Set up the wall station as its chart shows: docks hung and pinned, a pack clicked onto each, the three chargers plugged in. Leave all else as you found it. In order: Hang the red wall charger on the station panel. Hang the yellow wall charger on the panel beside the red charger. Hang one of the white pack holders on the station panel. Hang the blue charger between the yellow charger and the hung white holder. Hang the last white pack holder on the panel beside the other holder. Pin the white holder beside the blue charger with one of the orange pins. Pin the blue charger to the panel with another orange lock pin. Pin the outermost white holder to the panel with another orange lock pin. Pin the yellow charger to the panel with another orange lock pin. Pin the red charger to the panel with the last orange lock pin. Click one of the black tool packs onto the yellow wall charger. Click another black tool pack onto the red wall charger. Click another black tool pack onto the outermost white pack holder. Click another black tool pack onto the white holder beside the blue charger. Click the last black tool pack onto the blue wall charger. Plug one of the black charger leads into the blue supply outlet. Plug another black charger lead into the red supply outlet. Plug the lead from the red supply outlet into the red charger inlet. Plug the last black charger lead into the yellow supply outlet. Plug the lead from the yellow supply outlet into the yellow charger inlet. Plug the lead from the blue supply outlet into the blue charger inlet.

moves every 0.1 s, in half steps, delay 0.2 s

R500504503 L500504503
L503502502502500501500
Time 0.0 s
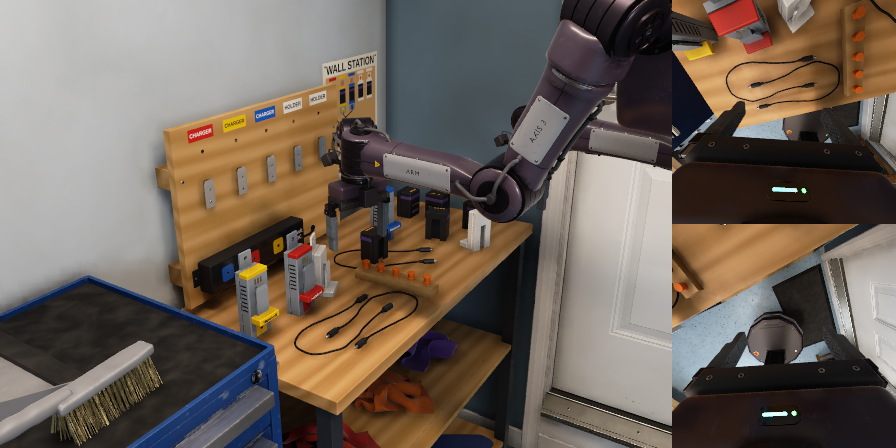C521 R601637606500600500582500558110e668588548 L506631560499600500582501558110e565581501

L506502495505500504500
L515500481511500509500
L525496464519500512500
L531492453525500517500
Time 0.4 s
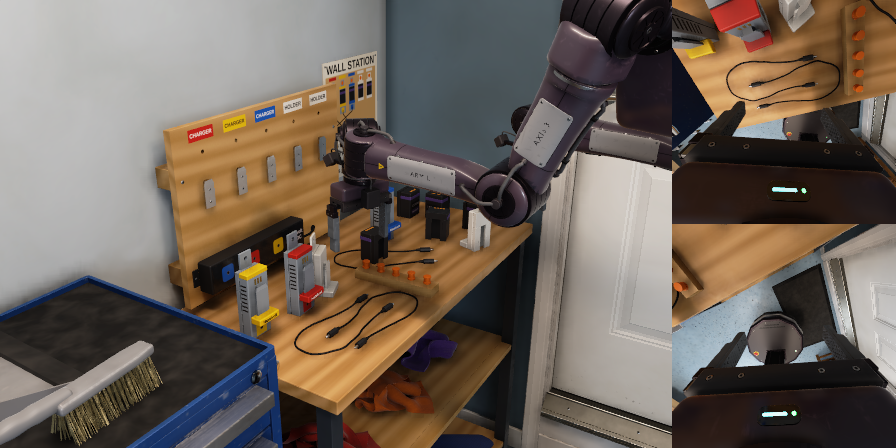C521 R601637606500600500582500557110e668588548 L507631558497600503582501558110e567583499

L535492448527500518500
L534492446527500518500
L533492447527500518500
L532492449528500519500
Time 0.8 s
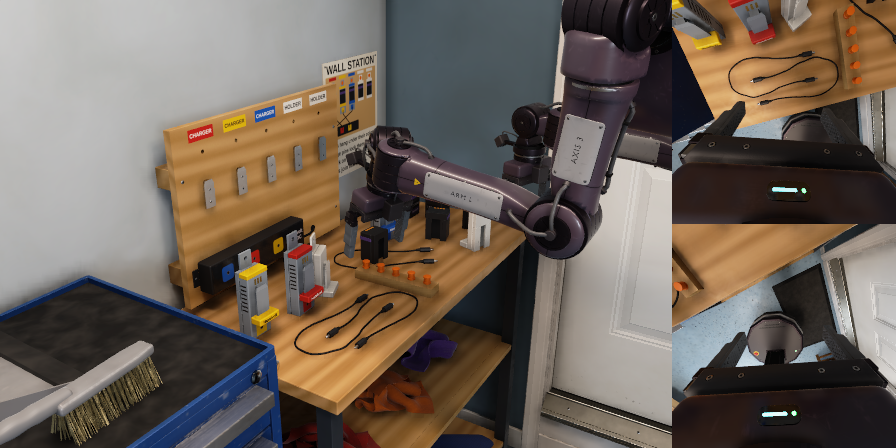C521 R601637605500600500582500558110e668588548 L515629547485597522582500558110e582589484

L532492452528500519500
L531490456525500517500
L531490463523500515500
L526494470520500513500
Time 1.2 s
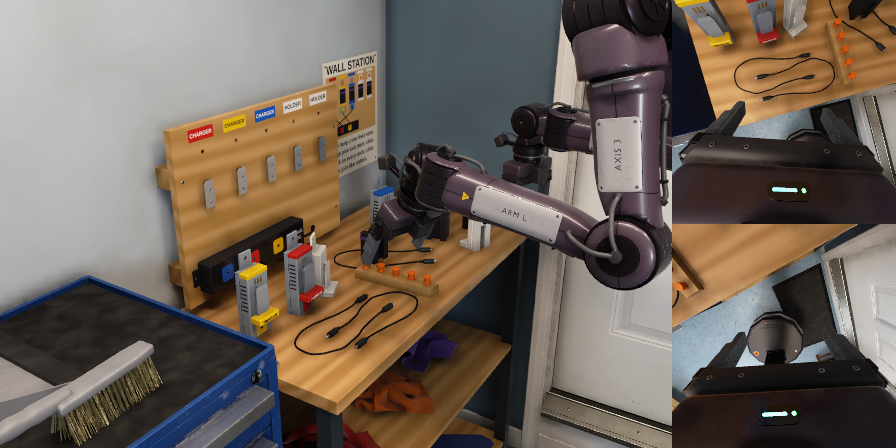C521 R601637605500600500582500558110e668588548 L522626533472587540582499558110e593587454

L521498476514500511500
L515500484511500509500
L509502492506500505500
L504502498503500502500
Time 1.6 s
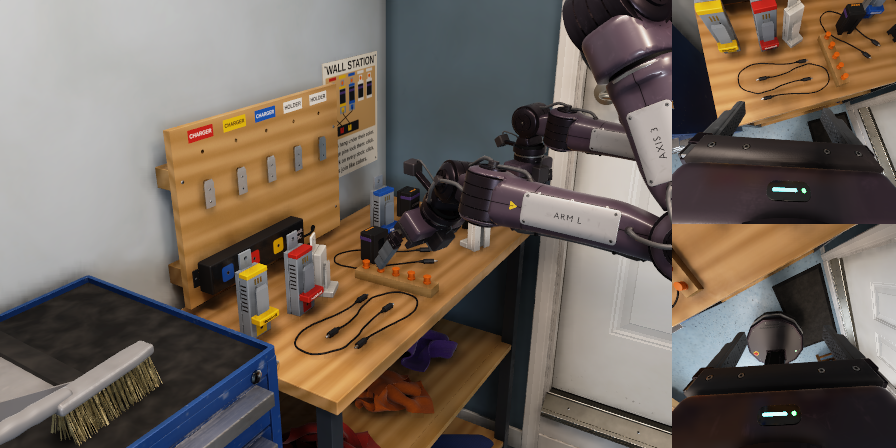C521 R601637605500600500582500558110e668588549 L527623526465578552582499557110e606577437

L502504504
hold
hold
hold
B501503505
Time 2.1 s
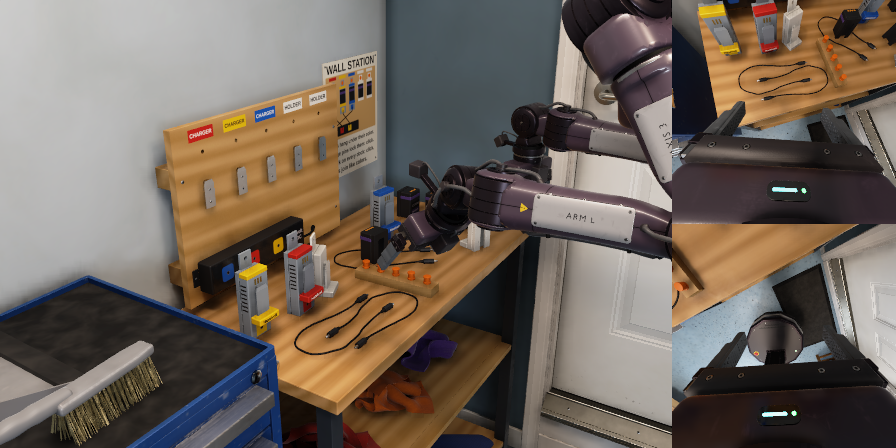C521 R601637605500600500582500558110e668588549 L528623524464576554582498557110e609575435

B503511519
B505522537
B506531551
B507536560
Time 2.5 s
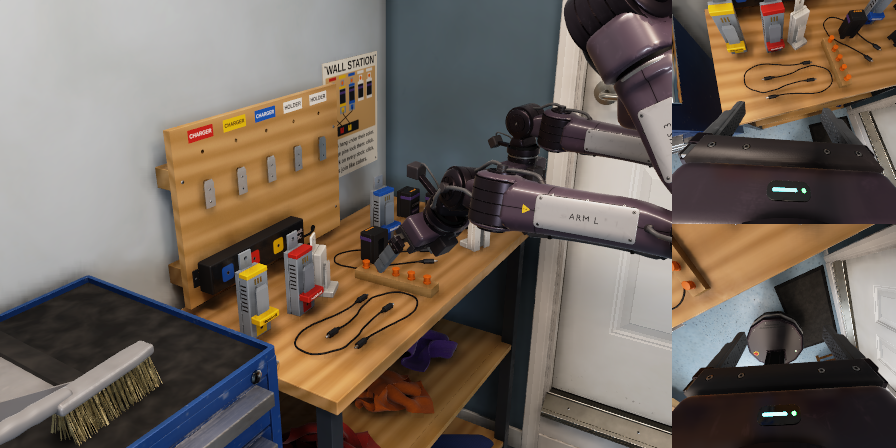C521 R595637603499600500580501561110e665588548 L525622519461576552580499560110e609575434

B509537562
L503498492 B509534558
B506529550
B503521536
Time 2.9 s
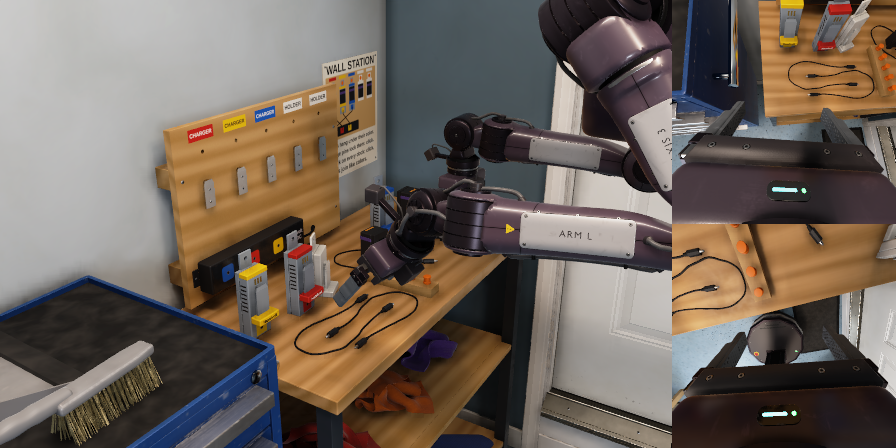C521 R559639588500600499567501574110e641588545 L505624493453577544567499574110e606574421

B501511518
B502506510
B507510519
B513519537
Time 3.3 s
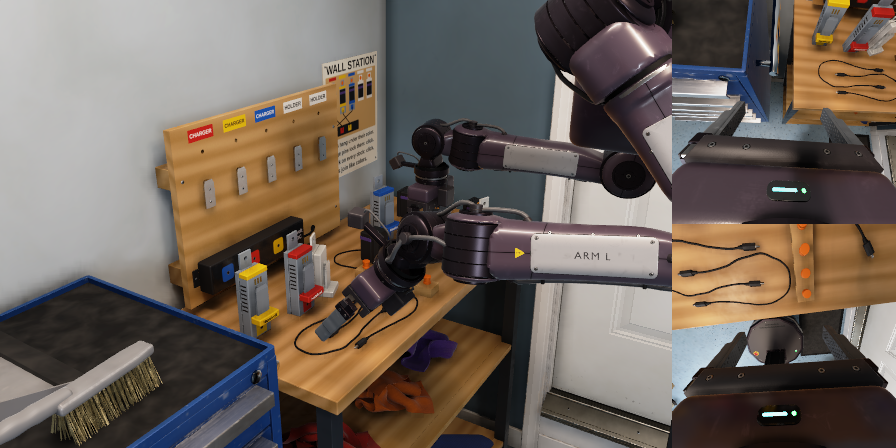C521 R544637572500600501560499580110e629589540 L500624472449576540560498580110e607573412

B517527552
B519532560
B519534562
B517531558
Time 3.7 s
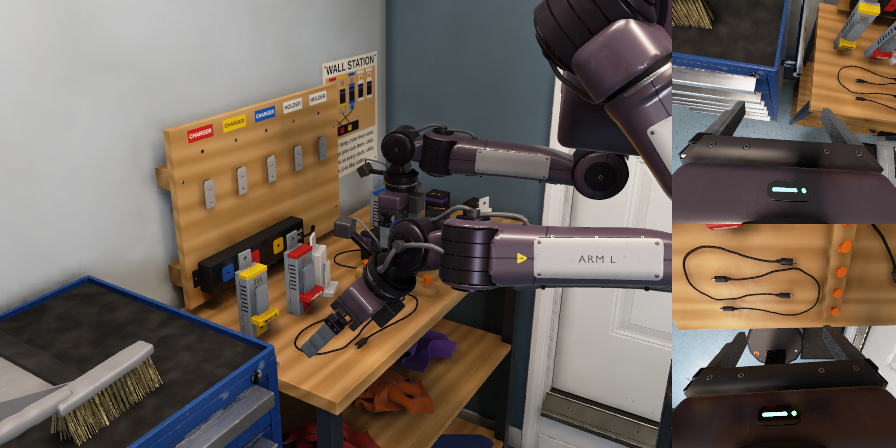C521 R523638561500600499550501587110e613589537 L492623457444576533550499587110e605573408

B514525548
B510517533
B505508516
hold
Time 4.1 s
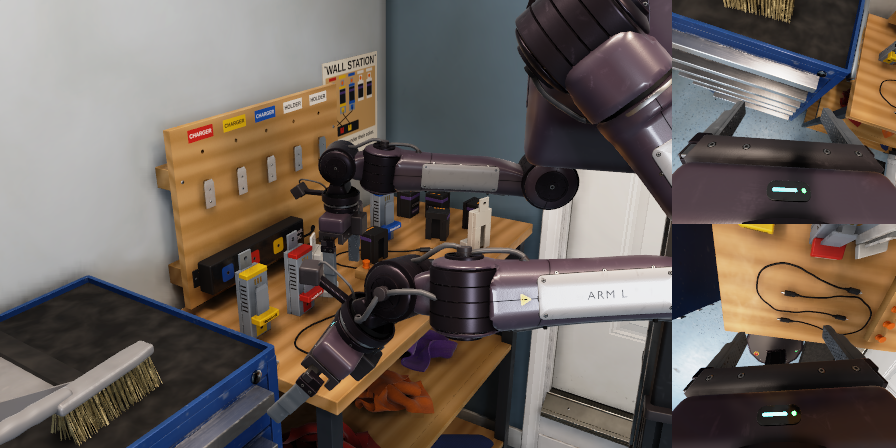C521 R497637536500600500535500594110e590589529 L483624428440576524535498594110e604573400

hold
hold
hold
hold
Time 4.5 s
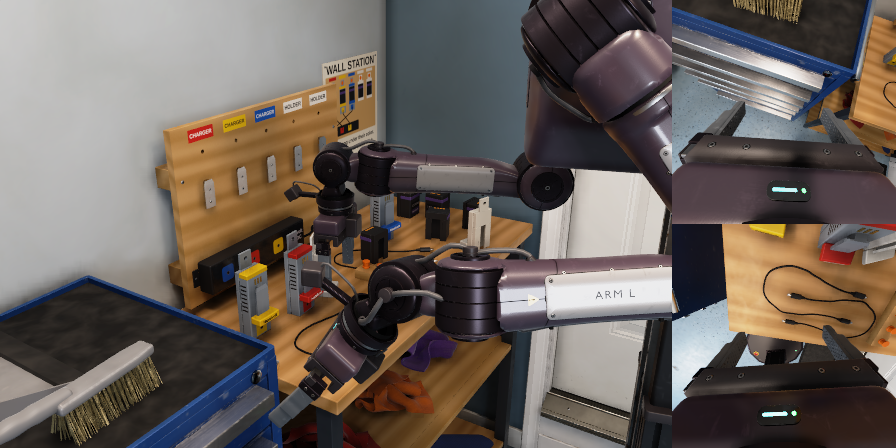C521 R496637535500600500534500594110e586589527 L484623427439576523534499594110e604573399

hold
hold
hold
hold
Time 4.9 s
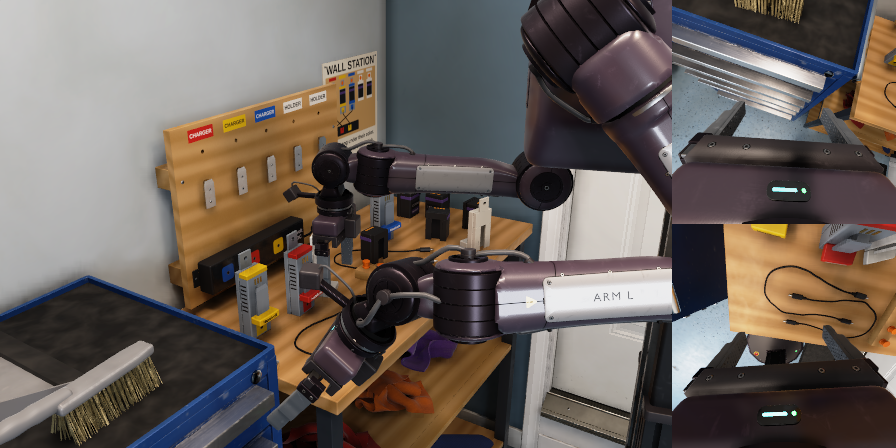C521 R496637535500600500533500594110e586589527 L483624426439576523534499594110e603573399

hold
E486500
E459500
E426500
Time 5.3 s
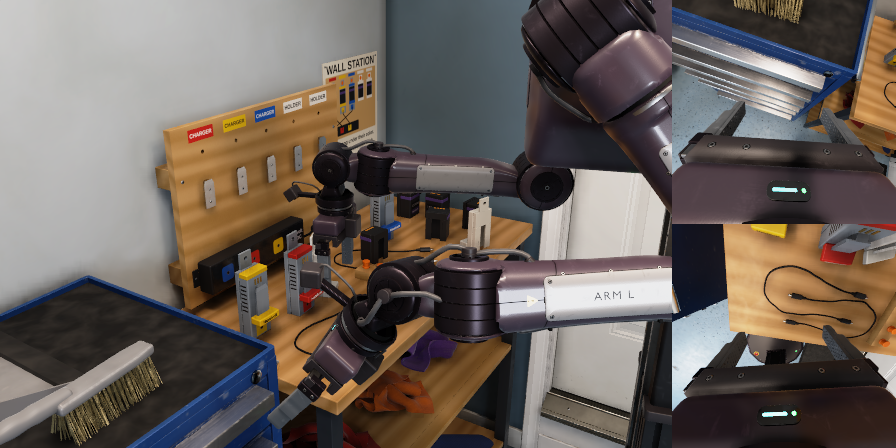C521 R496637535500600500533500594110e586589527 L483624426439576523534499594110e604573399

E398500
E383500
E385500
E404500
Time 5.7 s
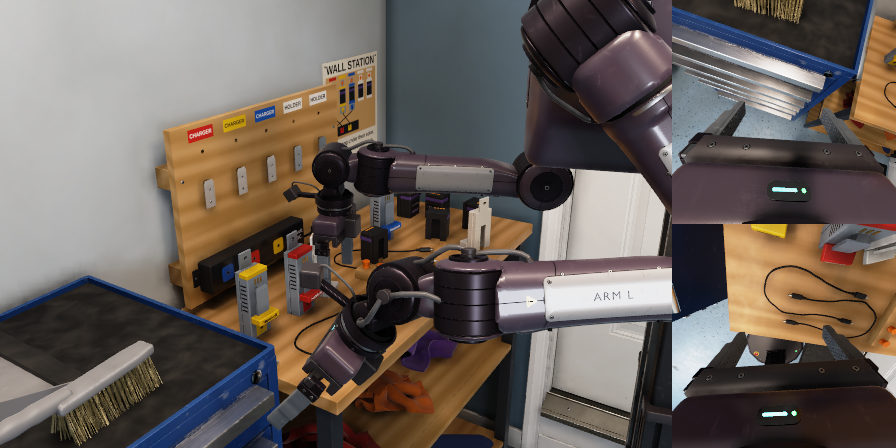C521 R496637535500600500533500594110e586589527 L483624426439576523534499594110e604573399

E438500
hold
hold
hold
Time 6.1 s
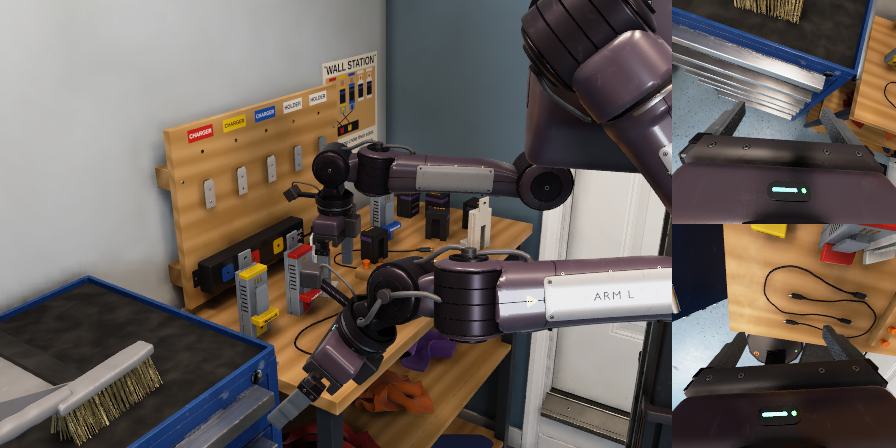C521 R496637535500600500533500594110e586589527 L483624426439576523534499594110e604573399

hold
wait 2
R499498506502502504475
R495498516504504509500
R492500530508506518500
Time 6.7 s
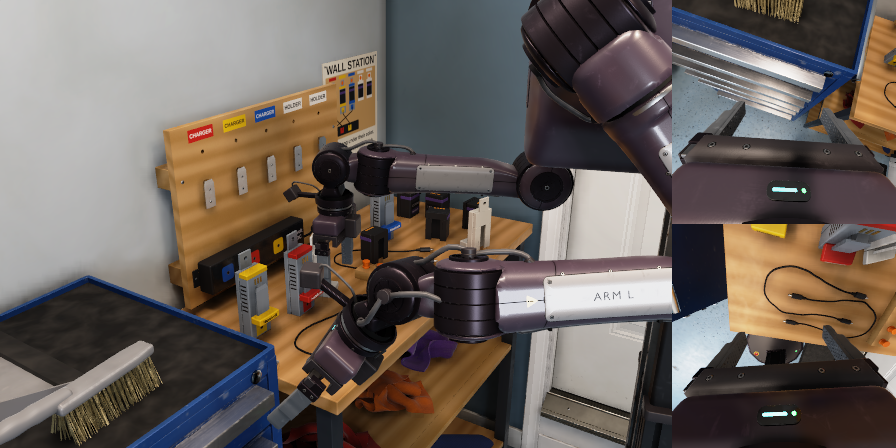C521 R496637535500600500533500594110e586589527 L483624426439576523534499594110e604573399

R487500541513508526500
R486498547513508529500
R485498549515508530500
R484498551517510531500
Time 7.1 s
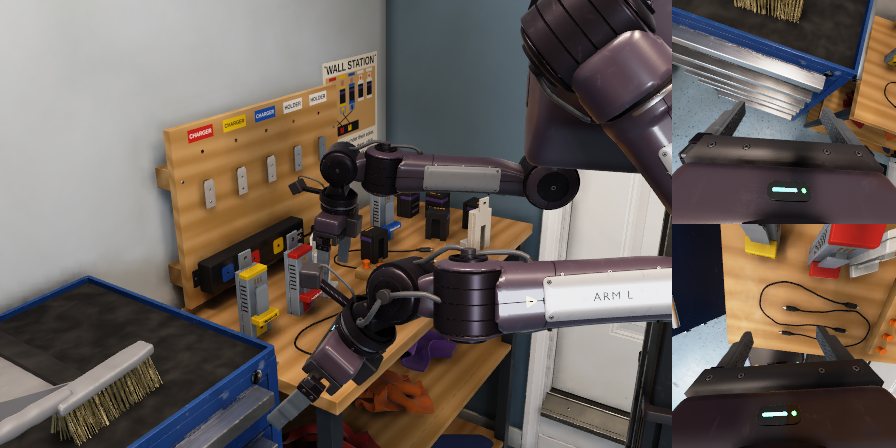C521 R493638541488599506538499593085e590589530 L483624426439576523534499594110e604573399

R484498551516510532500
R483496553514510531500
R485496549515510530500
R487494546513510529500
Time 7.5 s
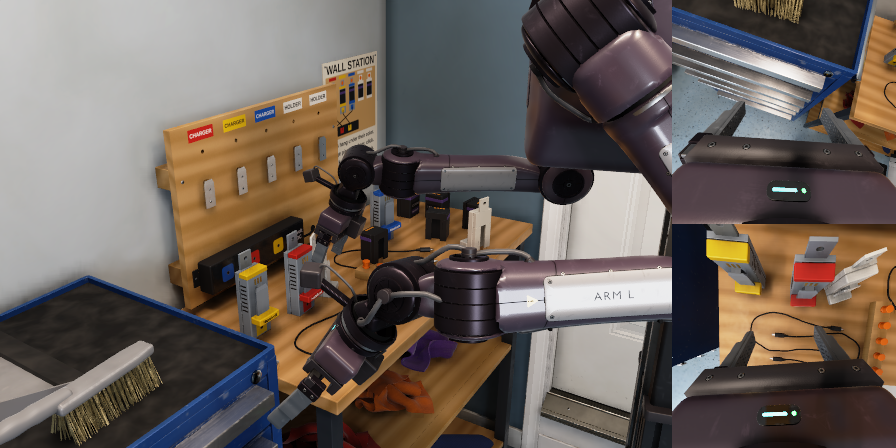C521 R489637552466592519545498589085e598589536 L483624426439576523534499594110e603573399

R490496541513508526500
R490496533511506520500
R492496525507506516500
R495496516506504510500
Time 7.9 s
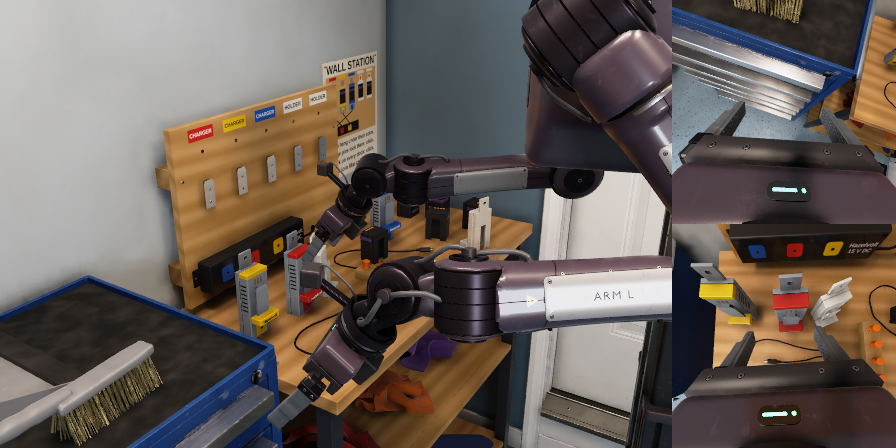C521 R486637562450581531551499586085e603588541 L483624426439576523534499594110e603573399

R501498510503502506500
R502498504502500504500
hold
hold
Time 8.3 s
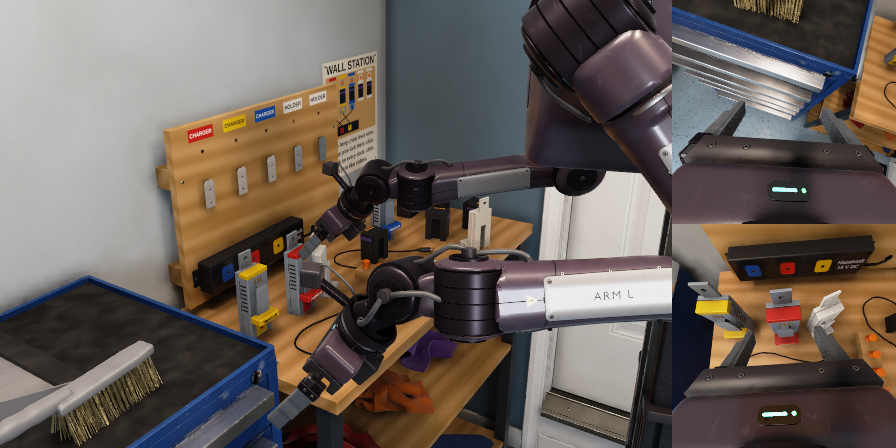C521 R484636566444575536554500584085e605588542 L483624426439576523534499594110e603573399

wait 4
R503498499
hold
hold
R499504502
R493512505
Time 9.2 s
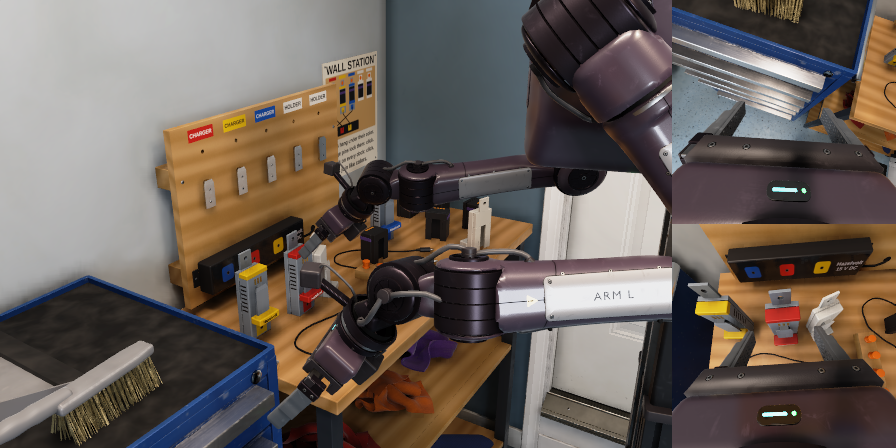C521 R485636566443574536554500584085e605588543 L483624426439576523534499594110e603573399

R484524511
R476532516500498500500
R471536518
R472536516
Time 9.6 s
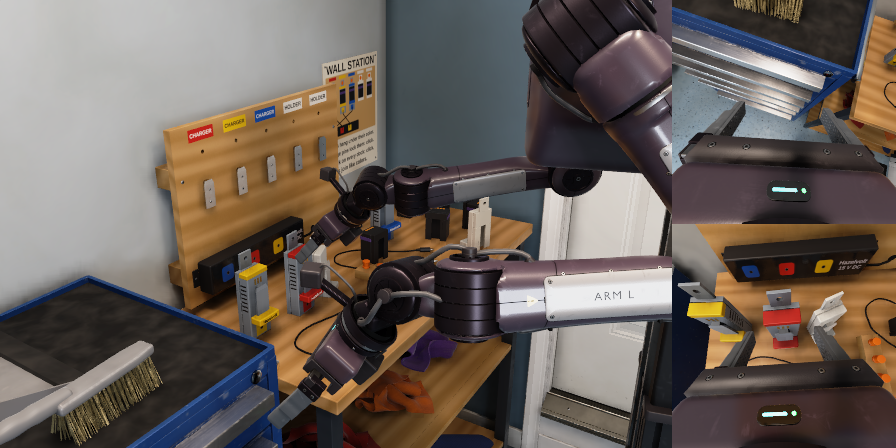C521 R482640568444574536554500584085e603588542 L483624426439576523534499594110e603573399

R478532515
R482524510
R489516507
R494510506
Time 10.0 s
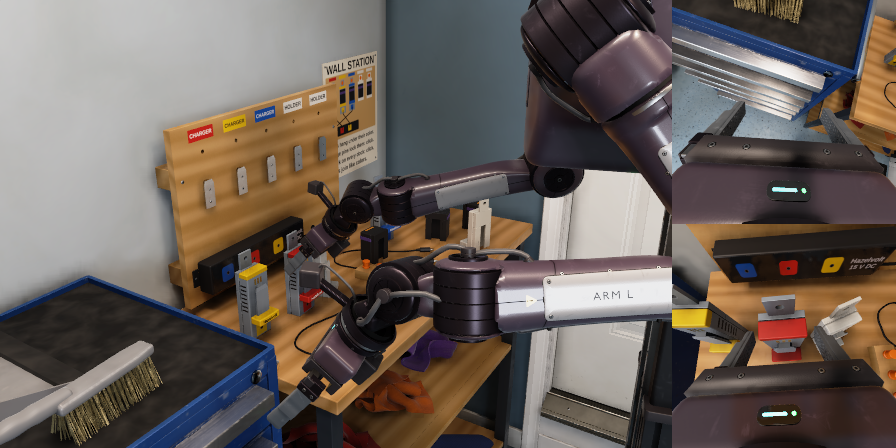C521 R476648572443574536553500585085e595588542 L483624426439576523534499594110e603573399

hold
hold
R503498499499498502460
R503500499499498502460
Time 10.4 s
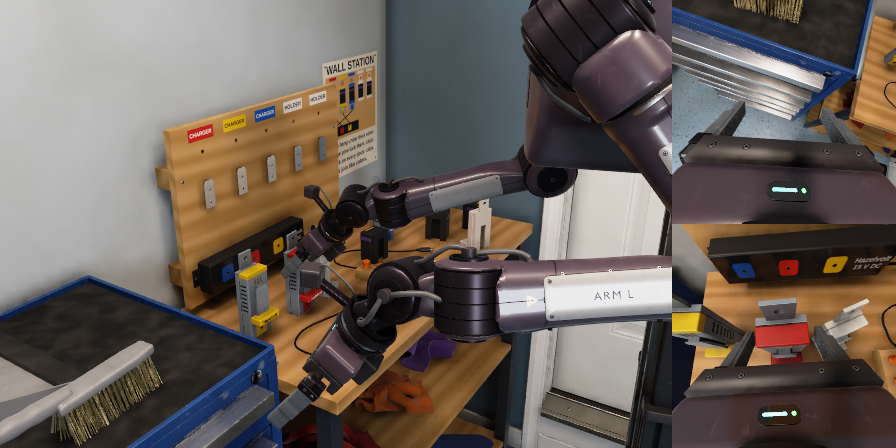C521 R474650573443574536553500585085e592588542 L483624426439576523534499594110e604573399

R502500501500500500460
hold
hold
R503498499500500500460
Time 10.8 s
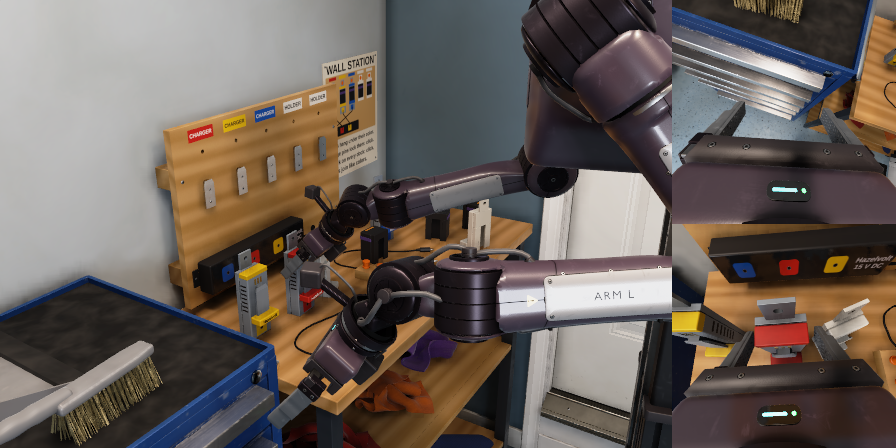C521 R474650573443574535553500585084e592588542 L483624426439576523534499594110e604573399

R503498499500500500460
R503498499500500500490
R503498499500500500490
R503498499500500500490
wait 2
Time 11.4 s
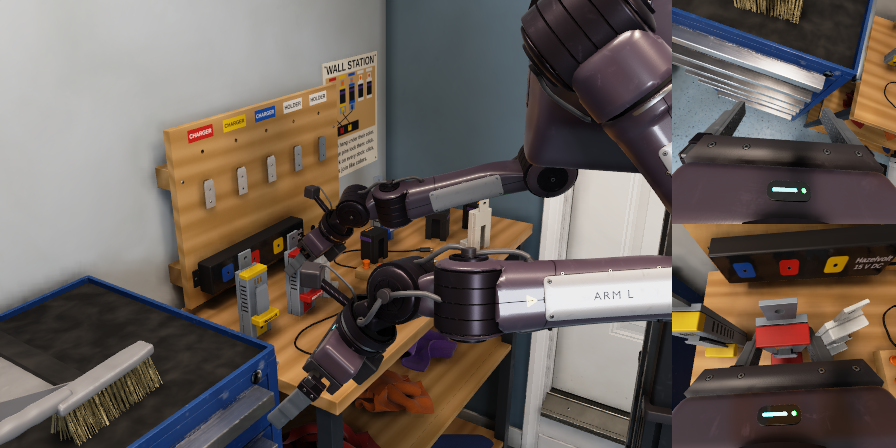C521 R474650573443574535553500585058e592588542 L483624426439576523534499594110e604573399

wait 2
R503482499
R500462500
R487438502
R477424503
R463412504502502501500
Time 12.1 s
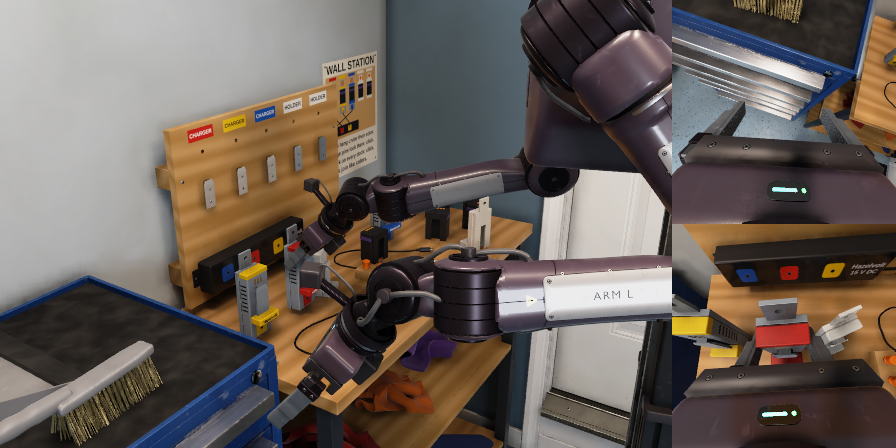C521 R474645573443574535553500585058e593588542 L483624426439576523534499594110e604573399

R455410506500504500500
R449408505
R450410506500502500500
R453410505
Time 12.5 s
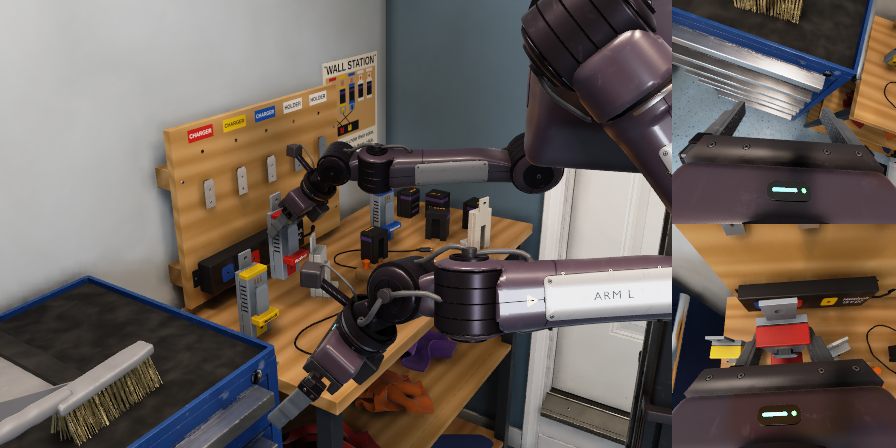C521 R465626574444575536554500584058e587587544 L483624426439576523534499594110e604573399

R453408505
R453408505499502502500
R450408506
R450408506502502501500
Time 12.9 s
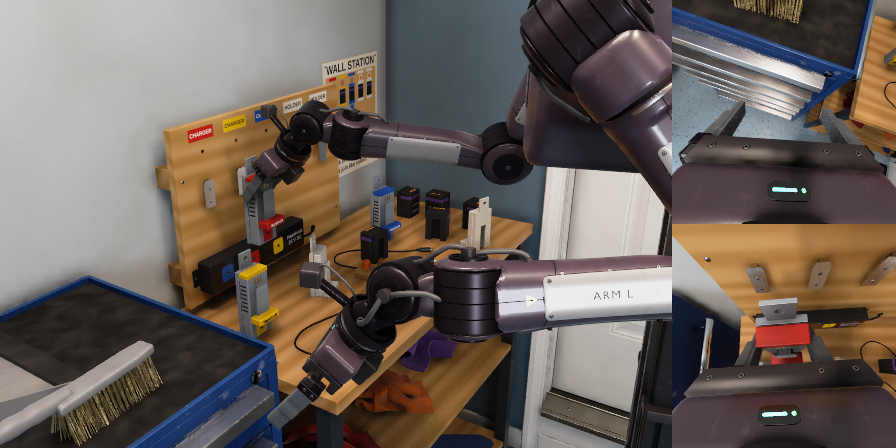C521 R454607576444575536555500584058e575583546 L483624426439576523534499594110e604573399

R453410505502502501500
R458418505500502500500
R463428504
R473440503
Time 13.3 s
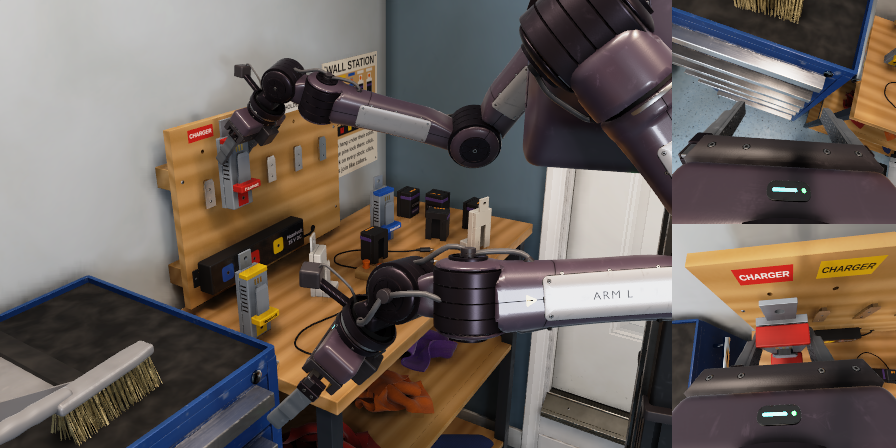C521 R442588577445574538556500583058e560575549 L483624426439576523534499594110e604573399

R480452502499502502500
R487466502
R493478500
R497490501
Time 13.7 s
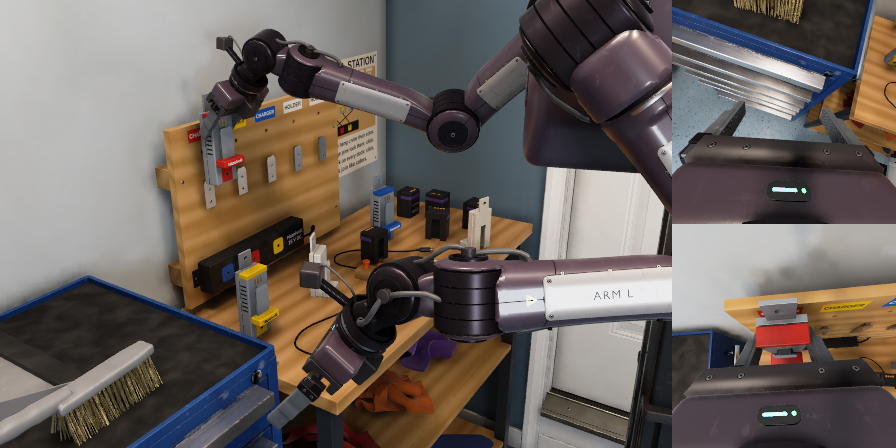C521 R436576578445575538557500582058e551568549 L483624426439576523534499594110e604573399

hold
hold
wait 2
R498498503
R491500507
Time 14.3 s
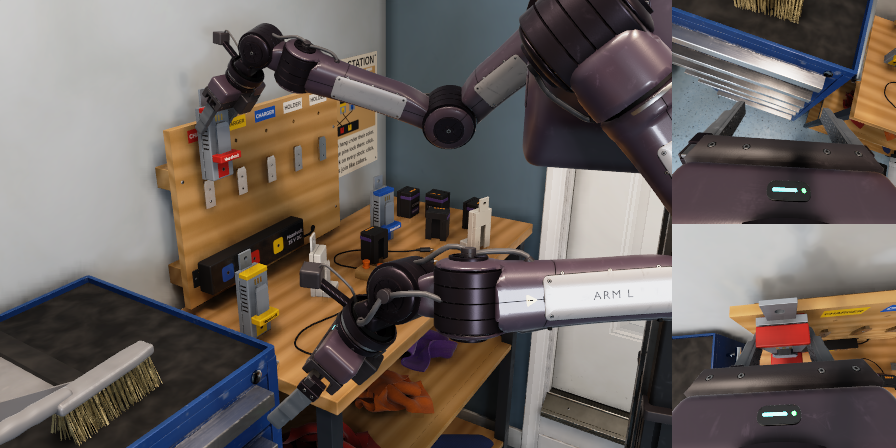C521 R435575578445575538557501582058e549566549 L483624426439576523534499594110e604573399

R487502511
R483504513
R487508511503498499500
R494516506
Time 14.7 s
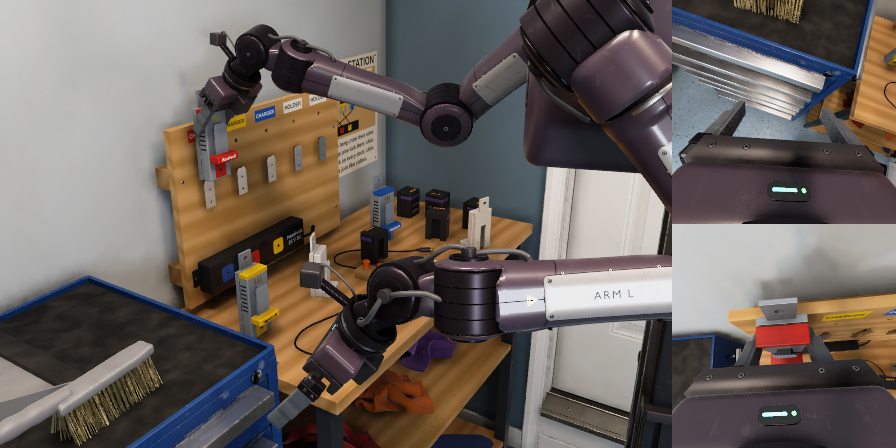C521 R433575579445575538557501582058e548564549 L483624426439576523534499594110e604573399

R501526503
R501536503
R502550501
R502560501
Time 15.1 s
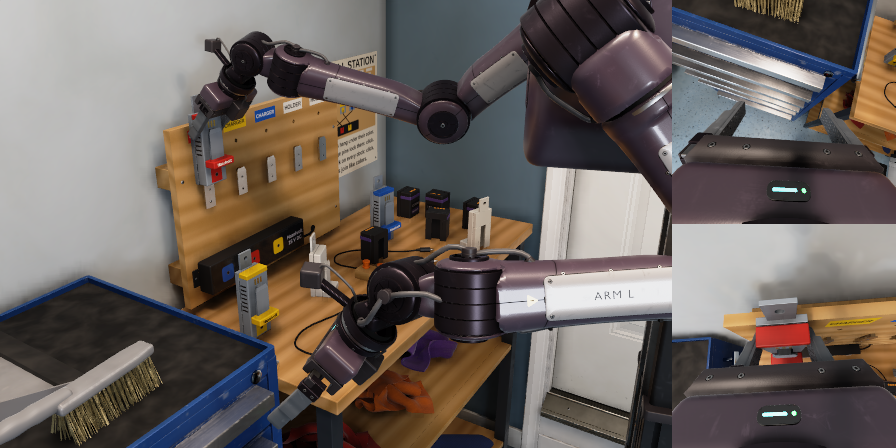C521 R430579581445574538557499582058e547564548 L483624426439576523534499594110e604573399

R502566501
R503564502
R503560502
R503548502
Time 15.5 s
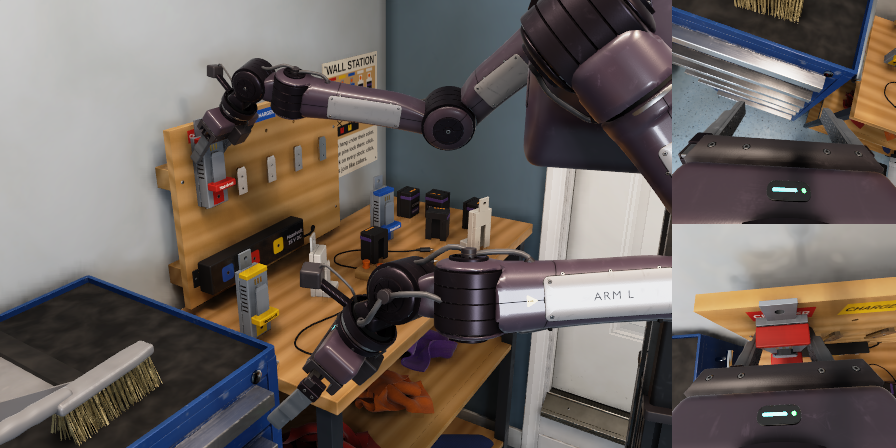C521 R430592581445575538557499582058e549566547 L483624426439576523534499594110e604573399

R503534502
R504522500
hold
hold
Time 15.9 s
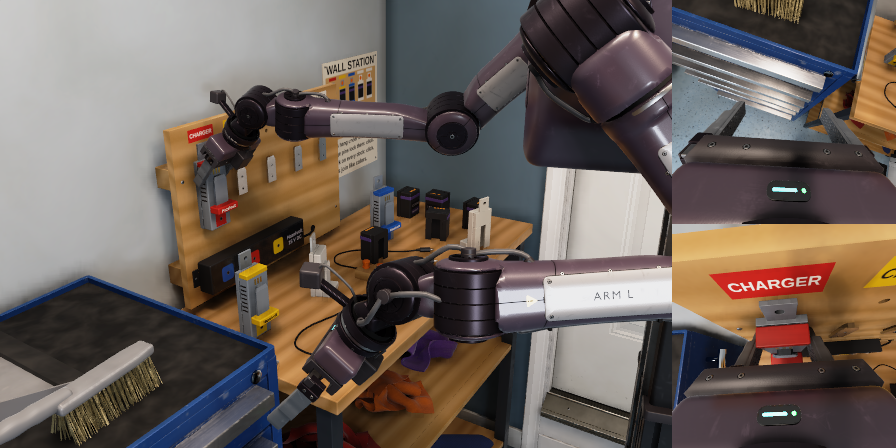C521 R430603581445574538557500582058e550568545 L483624426439576523534499594110e604573399

R503504502500500500518
hold
hold
hold
